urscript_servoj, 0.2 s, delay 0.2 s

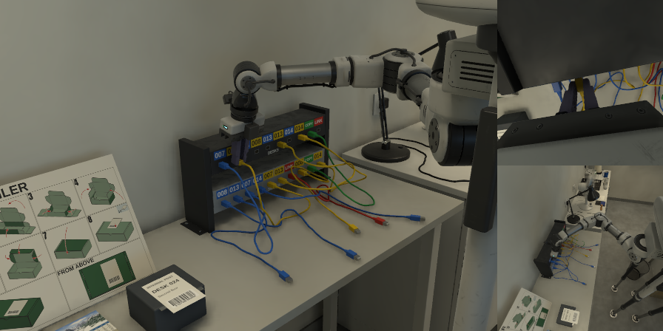R joints 44 95 -90 96 -94 82 -128, 814 43 955, 20 0 -98, 3 -100 0, 13. Torso joints 665. Camera -183 848 1457, 71 -60 -38, -65 -76 -3
servoj([0.7631, 1.6591, -1.5773, 1.6836, -1.6437, 1.4302, -2.2372])
rq_move(225)
set_torso([0.665])

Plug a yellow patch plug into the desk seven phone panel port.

servoj([0.7276, 1.6560, -1.5814, 1.6087, -1.6452, 1.4233, -2.2753])
rq_move(255)
